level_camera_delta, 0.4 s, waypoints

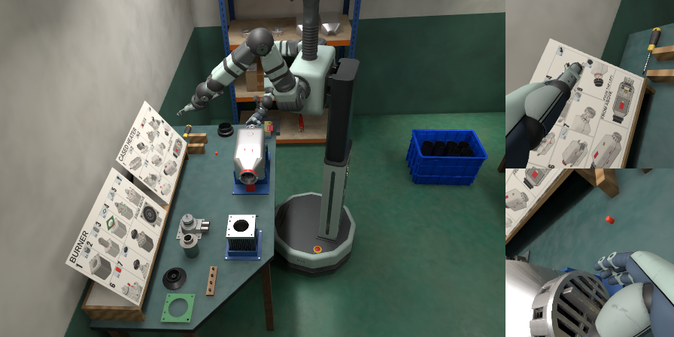R -91 1150 1520, 0 1 -100, -79 61 1, 81, tips 13 -17 99, 18 97 100, 3 97 101, -10 98 98. L -304 908 1291, 1 100 -1, 82 -1 -58, 22, tips 47 -87 62, 22 -119 84, 4 -126 89, -15 -121 82. Base. Camera 2060, -5 68 73, 100 7 0

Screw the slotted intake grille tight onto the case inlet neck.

R503499499502501556500t500499500i500500500m500500500r500500500 L500500500t500500500i500498497m500497496r500500500 B500500500
